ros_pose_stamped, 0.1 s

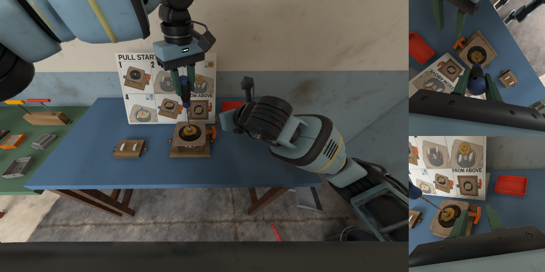R 560 -69 157, 73 29 -62, 36 -93 0, 40. L 567 56 257, 0 0 -100, -58 81 0, 33. Base. Head 0 50. Camera 202 0 474, 64 0 -76, 0 -100 0
right_pose: {position: {x: 0.5599, y: -0.0687, z: 0.1566}, orientation: {x: -0.883, y: -0.167, z: -0.431, w: 0.080}}
right_gripper: {position: 0.0396}
left_pose: {position: {x: 0.5671, y: 0.0563, z: 0.2573}, orientation: {x: 0.304, y: -0.953, z: 0.001, w: 0.001}}
left_gripper: {position: 0.0330}
base: {forward: 0.0000, left: 0.0000, turn_left: 0.000}
head: {pan: -0.001, tilt: 0.871}

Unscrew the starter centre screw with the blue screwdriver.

right_pose: {position: {x: 0.5598, y: -0.0689, z: 0.1563}, orientation: {x: -0.883, y: -0.167, z: -0.431, w: 0.080}}
left_pose: {position: {x: 0.5682, y: 0.0565, z: 0.2573}, orientation: {x: 0.514, y: -0.858, z: 0.002, w: 0.001}}
left_gripper: {position: 0.0239}
base: {forward: 0.0000, left: 0.0002, turn_left: 0.000}
